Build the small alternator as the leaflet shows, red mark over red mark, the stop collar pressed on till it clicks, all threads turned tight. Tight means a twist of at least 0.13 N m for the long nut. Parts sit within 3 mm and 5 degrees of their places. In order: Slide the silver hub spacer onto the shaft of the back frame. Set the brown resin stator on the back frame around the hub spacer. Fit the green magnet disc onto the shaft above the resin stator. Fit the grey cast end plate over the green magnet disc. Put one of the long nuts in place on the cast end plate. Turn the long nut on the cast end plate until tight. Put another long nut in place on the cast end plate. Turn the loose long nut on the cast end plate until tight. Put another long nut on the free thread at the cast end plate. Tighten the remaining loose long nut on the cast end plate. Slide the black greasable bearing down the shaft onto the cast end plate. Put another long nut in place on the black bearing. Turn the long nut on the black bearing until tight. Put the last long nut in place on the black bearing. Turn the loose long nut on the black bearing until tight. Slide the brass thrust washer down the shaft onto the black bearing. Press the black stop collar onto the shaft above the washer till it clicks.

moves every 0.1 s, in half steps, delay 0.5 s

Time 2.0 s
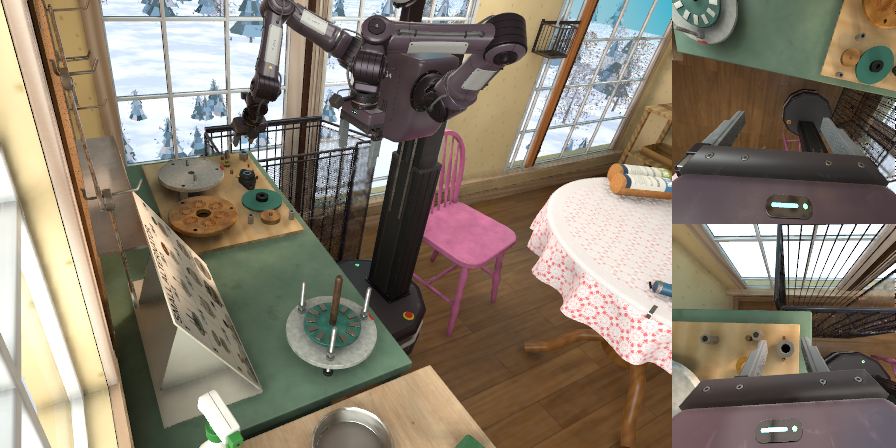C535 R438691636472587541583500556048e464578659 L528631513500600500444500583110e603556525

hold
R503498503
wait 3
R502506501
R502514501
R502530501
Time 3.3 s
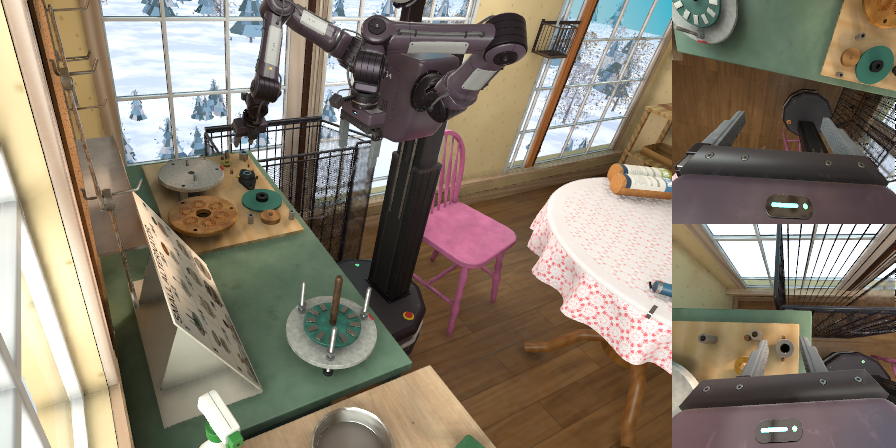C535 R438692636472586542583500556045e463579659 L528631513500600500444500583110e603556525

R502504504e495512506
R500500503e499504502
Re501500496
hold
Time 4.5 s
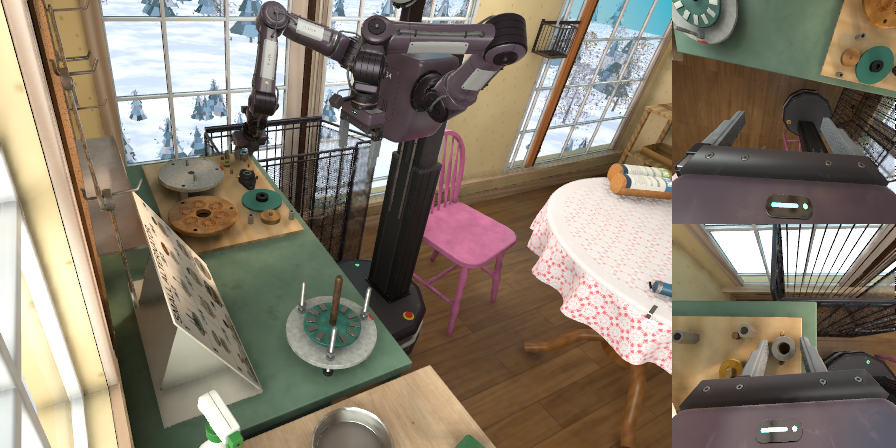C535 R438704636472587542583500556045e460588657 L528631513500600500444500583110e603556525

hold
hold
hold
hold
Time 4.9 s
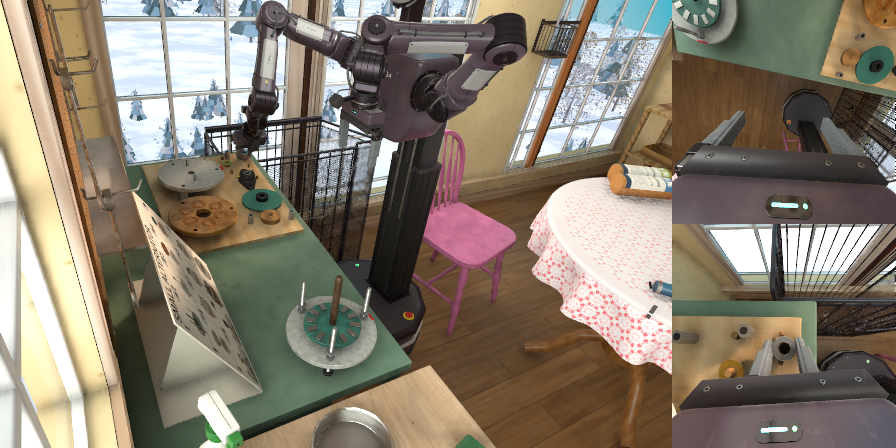C535 R439703636472587541583500556031e460588657 L528631513500600500444500583110e603556525

R502494501
R502488501
R500474503
R502462504
R502456501
R502460501
R502472501
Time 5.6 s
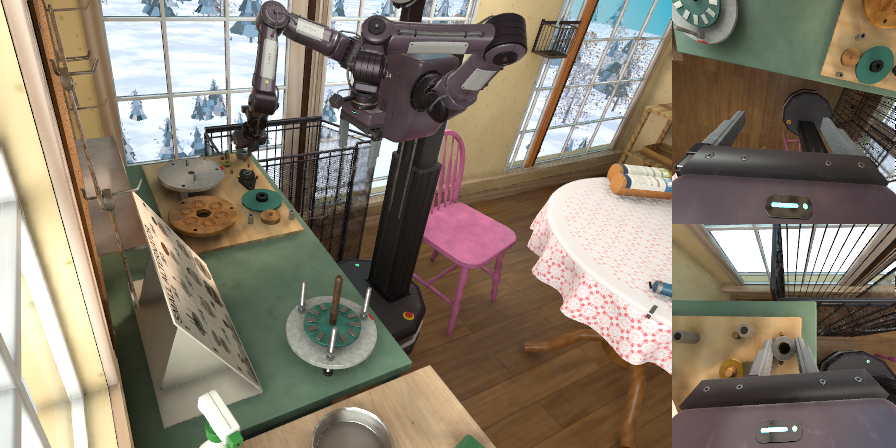C535 R438703636472587541583500556031e460588657 L528631513500600500444500583110e603556525

R502484501
R502492501
hold
hold
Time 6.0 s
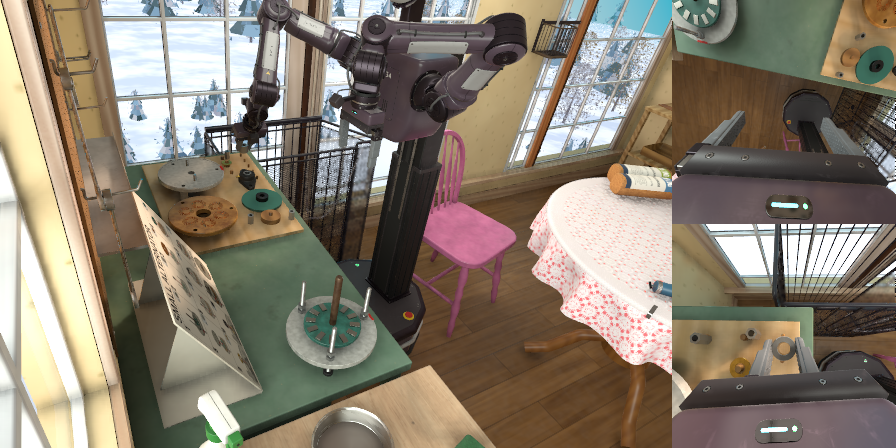C535 R438695636472587541583500556031e461584660 L528631513500600500444500583110e603556525

hold
R502490501e501490493 L503490503e493492499
R502476501e501476493 L503476503e493478499
R502462501e501466496 L502462501e493464499
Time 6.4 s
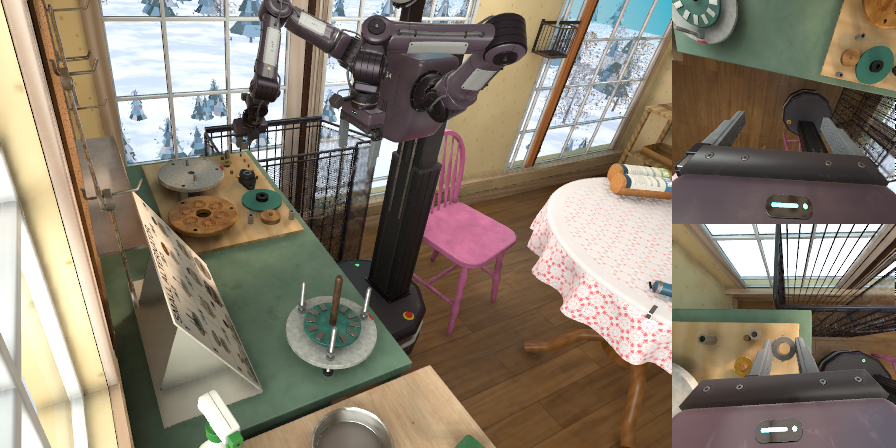C535 R438692636472587541583500556031e462582661 L528631513500600500444500583110e603556525

R503452503e500458500 L502452501e492456504
R503448503e500456500 L503448503e492454504
R502450501e500458497 L503452503e493456502
R502458501e500462494 L500458503e493458499
R502458501e500462494 L502458501e493458499
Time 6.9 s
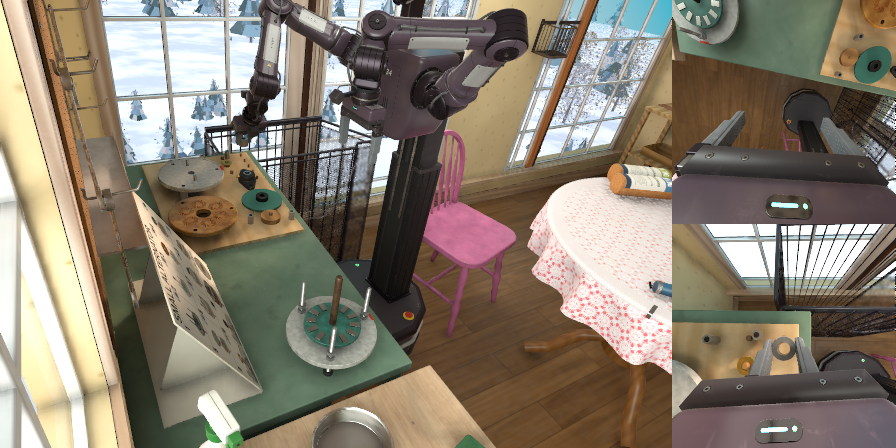C535 R438689636472587541583500556031e462579661 L528628513500600500444500583110e603554525

R502458501e498462496 L502458501e493458499
R502458501e498462496 L502458501e493458499
R503458503e500460494 L503458503e493458499
R503462503e498464493 L503464503e494460498
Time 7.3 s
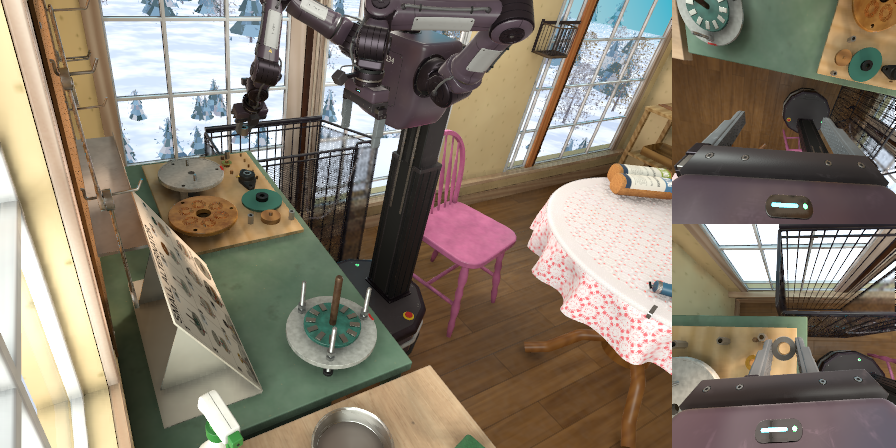C535 R438678636472587541583500556031e463569662 L528617513500600500444500583110e604544526

R502474501e498472490 L502476501e492468494
L502490501
hold
hold
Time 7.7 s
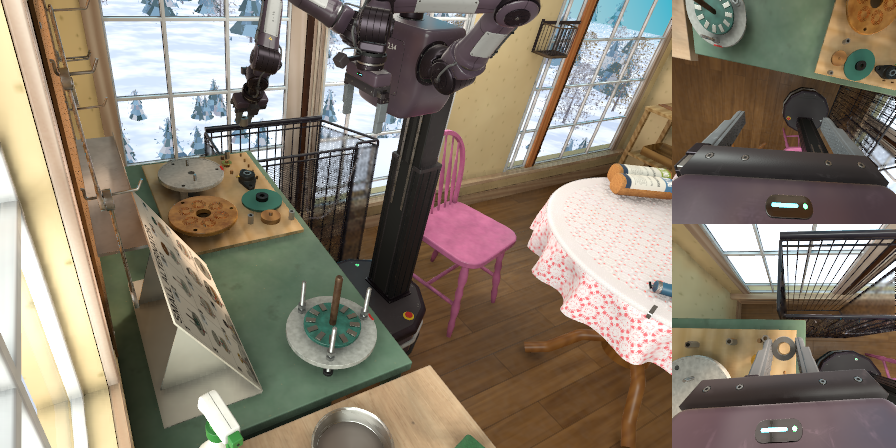C535 R438669636472587541583500556031e462560662 L528608513500600500444500583110e603535526

hold
hold
B500501500
B503505500
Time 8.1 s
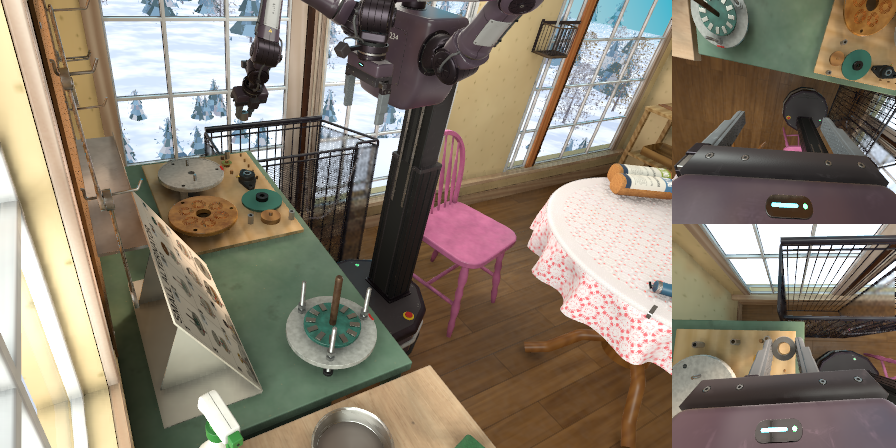C535 R439665636472587541583500556031e462554661 L528604513500600500444500583110e603529525

B507512501
B511520501
B514528501
B518535502
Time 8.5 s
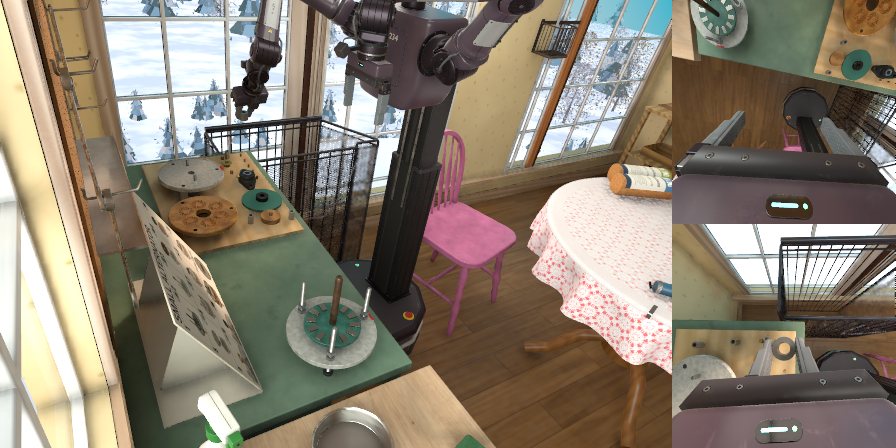C535 R438665636472587541583500556031e462554661 L528604513500600500444500583110e603529525

B521541503
B524547503
B527551503
B529555503
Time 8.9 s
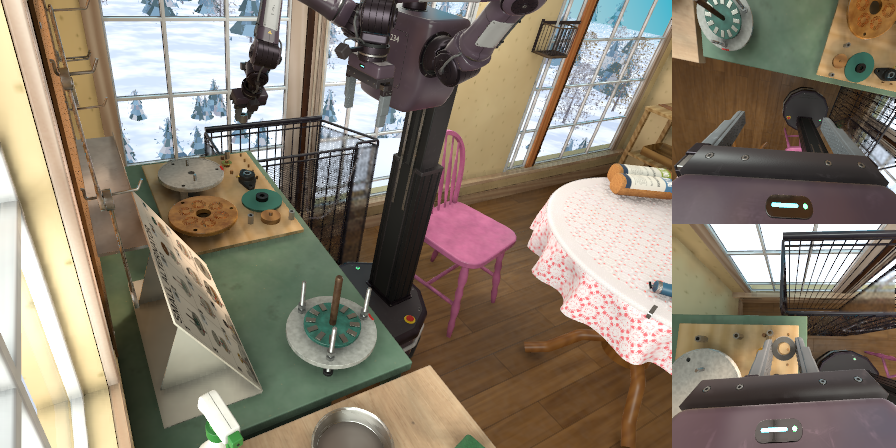C535 R439665630472587541583500556031e463554655 L529603506500600500444500583110e604529519

B530558503
B531560503
B532561503
B532561503
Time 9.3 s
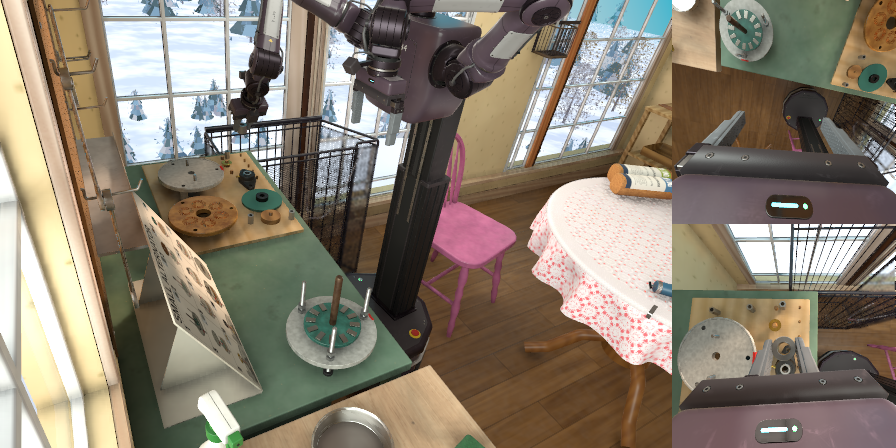C535 R442665607472587541583500556031e465554635 L533604484500600500443500582110e607529500

B531561503
B530559504
R502498504 B529555503
B527551503
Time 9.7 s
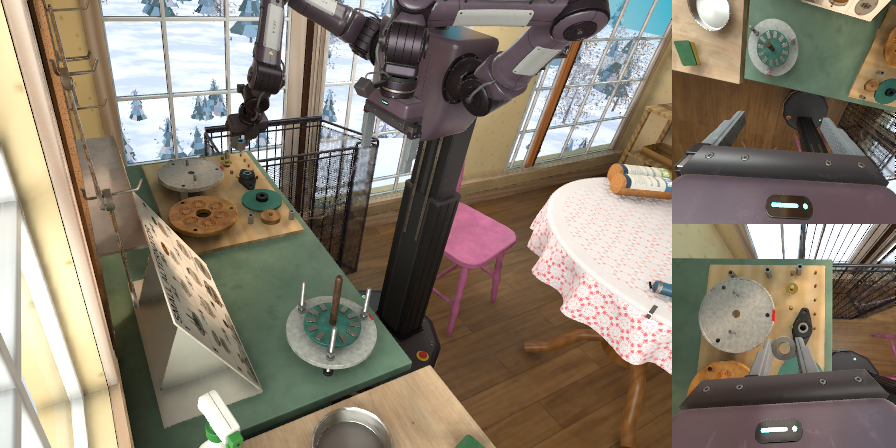C535 R445665576471587541582500557031e468554605 L537604454500600500442500582110e612529472

B524546503
B521541502
B518535501
B515528501
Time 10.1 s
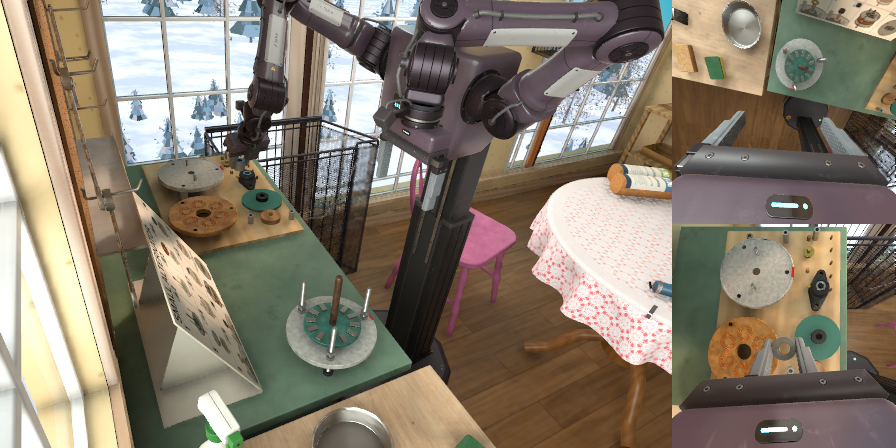C535 R450665545471587540581500558031e472554575 L543604424500600500441500581110e617529443

B511520502
B507513501
hold
hold
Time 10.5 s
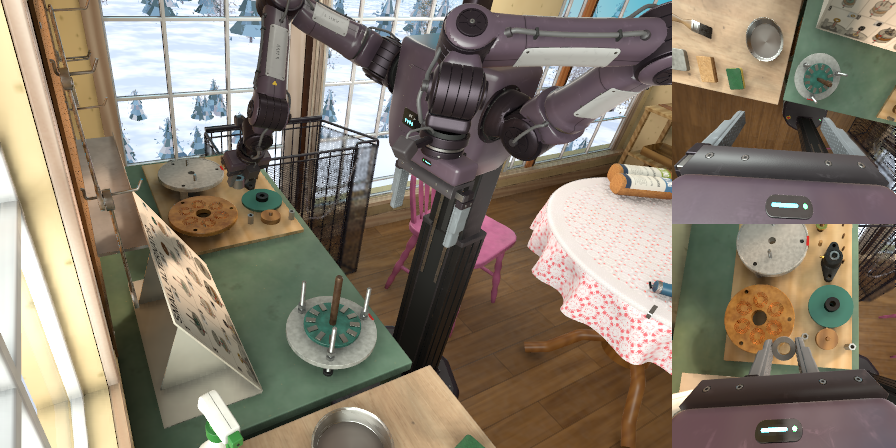C535 R453665522471587540581500559031e475554551 L547604402500600500441500581110e621529420

hold
hold
hold
hold
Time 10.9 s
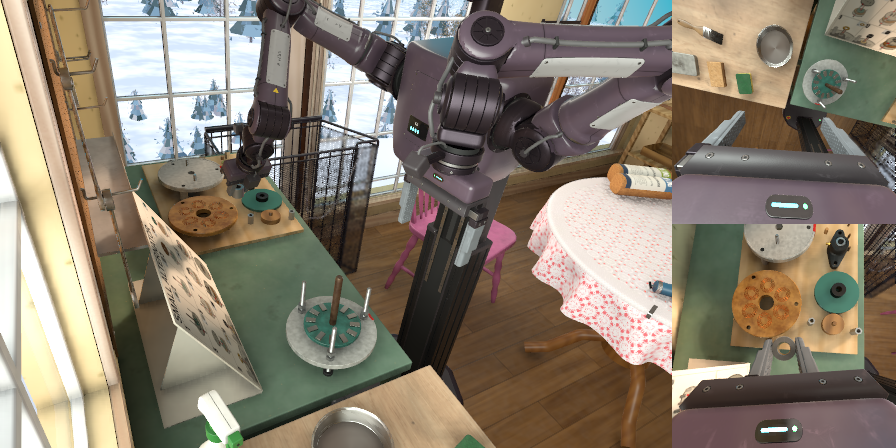C535 R454665513471587540581500559031e477554540 L549604392500600500441500580110e623529409

R505498494500496500500
R511496491500490500500
R522492477500478500500
R534488456500462500500
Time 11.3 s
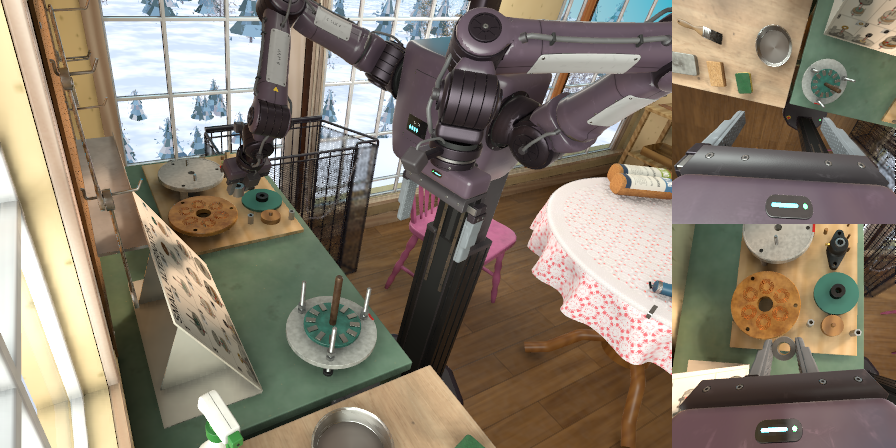C535 R454665514471587540581500559031e477554539 L548603394500600500441500581110e623529409

R551484430500442500500
R566482409500426500500e524476450
R573480397500418500500e531474445
R579480391500414500500e531476450
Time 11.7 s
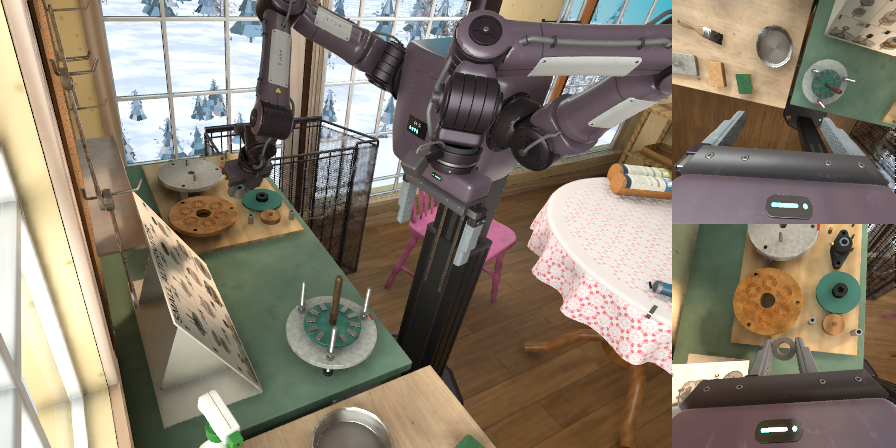C535 R455665511468587539577500563031e477554539 L548604393500600500441500580110e623529409

R583480392500412500500e530480458
R582480394497412500500e527480468
R583480395498414499500e522482477
R584478393498412499500e519488484
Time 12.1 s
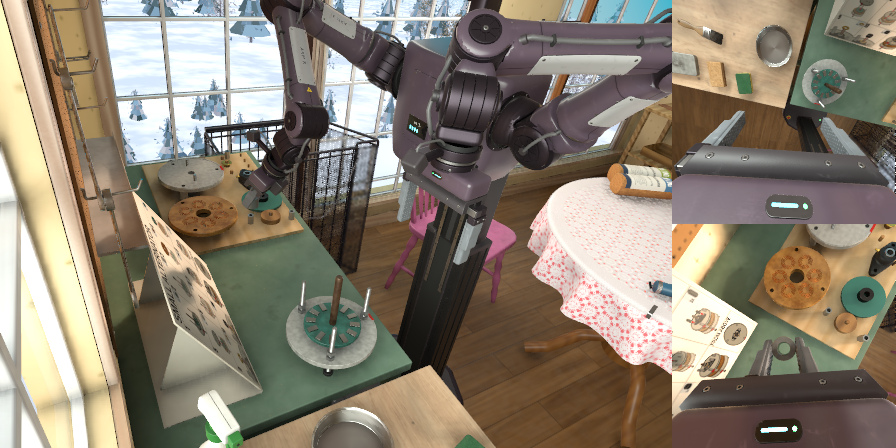C535 R467661495454587520539500592031e481550531 L549604393500600500441500580110e623529409

R587478390498412499500e512492489
R589478394498412499500e508496491
R589480397498414499500e505500491
R583484405498418499500e506506487
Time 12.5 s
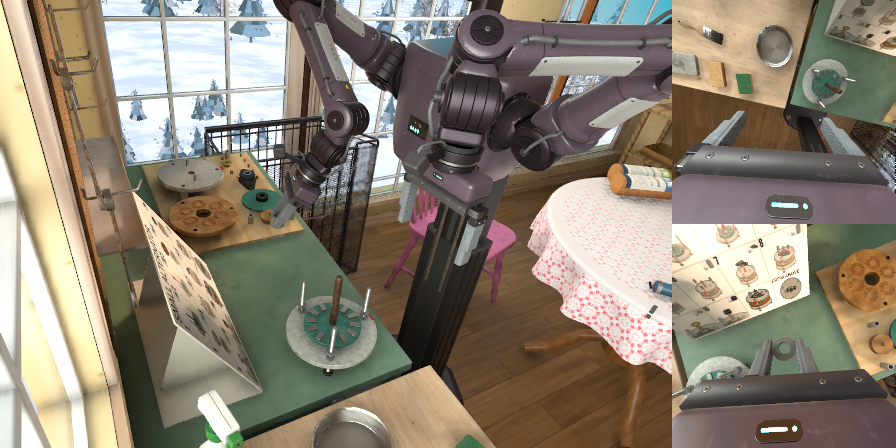C535 R485657470452587487474500597031e488544521 L549604393500600500441500580110e623529409

R570492420498430499500
R554498439497446500500
R535506461498466499500
R518512481498482499500
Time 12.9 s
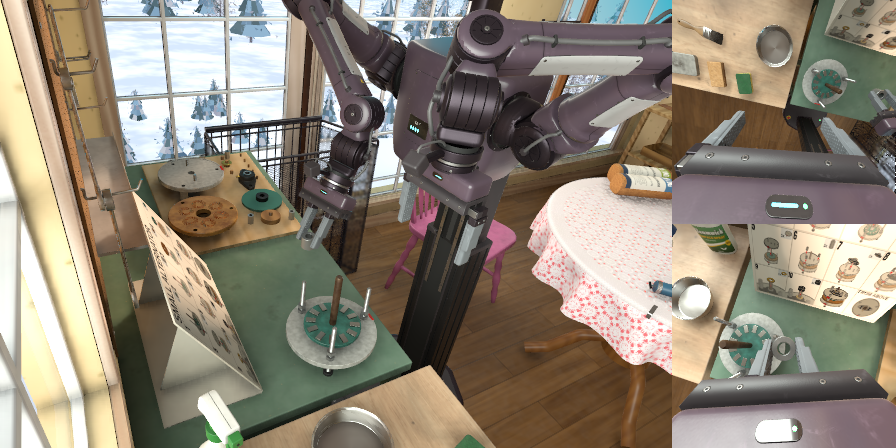C535 R505653446470587461420499559031e491542517 L549604393500600500441500580110e623529409

R507510495498492499500
R502504501
hold
hold
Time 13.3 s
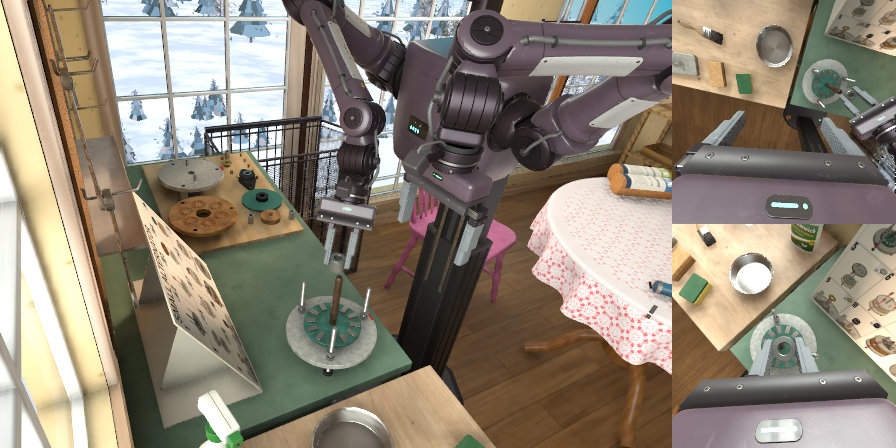C535 R519653430492587451401499516031e493543513 L549604393500600500441500580110e623529409

hold
hold
hold
R499498504
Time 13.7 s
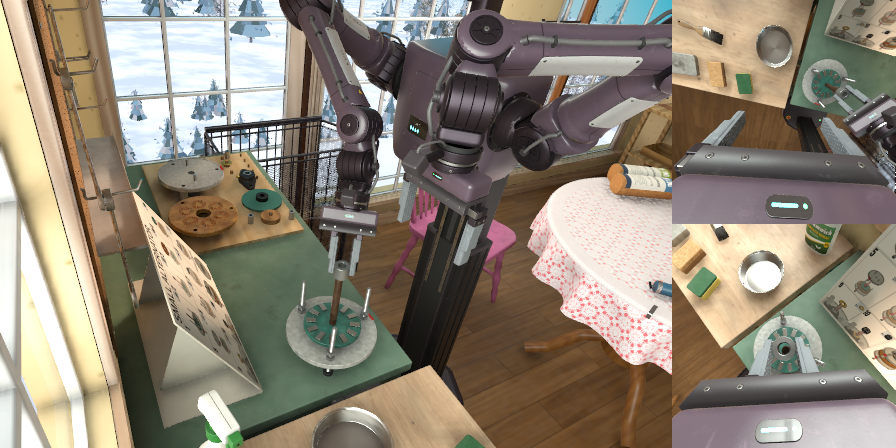C535 R521655428495587450400500510031e493546511 L549604393500600500441500580110e623529409

R499498507
hold
R500498503
hold
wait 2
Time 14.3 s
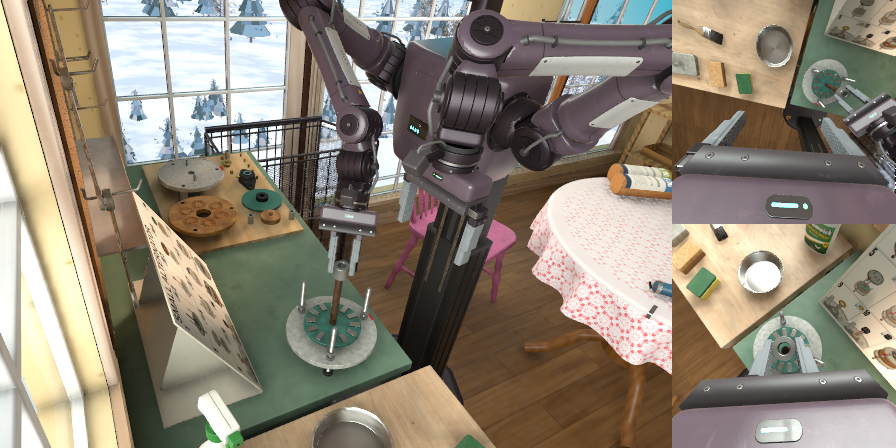C535 R520655428495587450401500510031e492546511 L549604393500600500441500580110e623529409

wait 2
R500498506
R501500508
R499504507
R500506506
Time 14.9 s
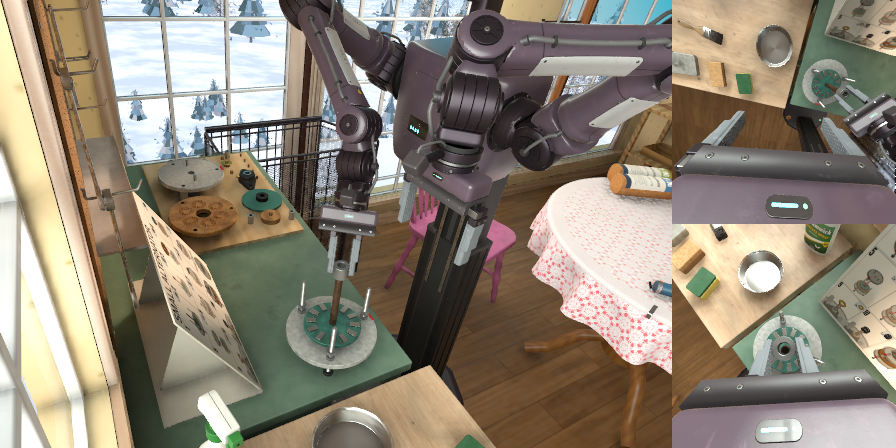C535 R520655428495587450401500510031e492546511 L549604393500600500441500580110e623529409

R502508504
R503510503
R500510503
R500504503
hold
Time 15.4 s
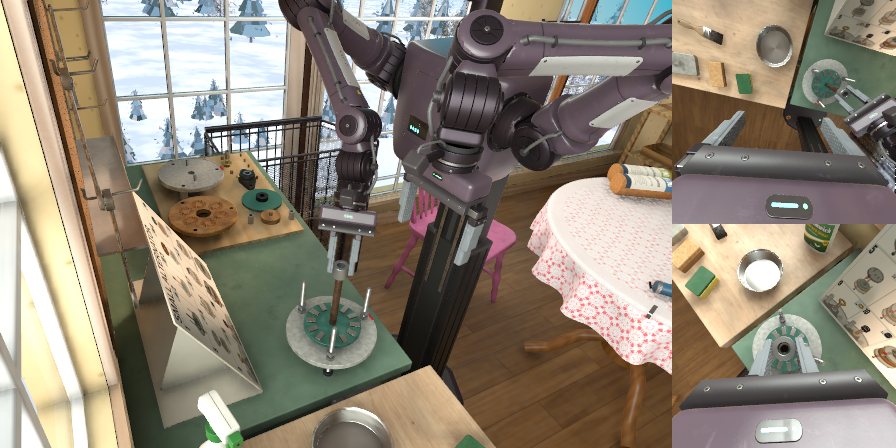C535 R520656429495587450401500510031e492546512 L549604393500600500441500580110e623529409

hold
R500504503
R500512503
R502528504
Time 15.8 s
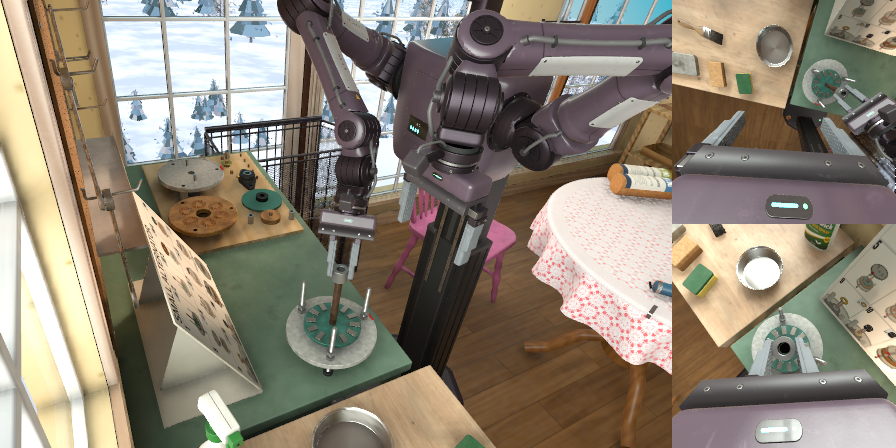C535 R520658429495587450401500510031e492548510 L549604393500600500441500580110e623529409

R502544504e498528477
R500558503e499536473
R500564503e487556478
R502566504e472578490
R500564503e469588497
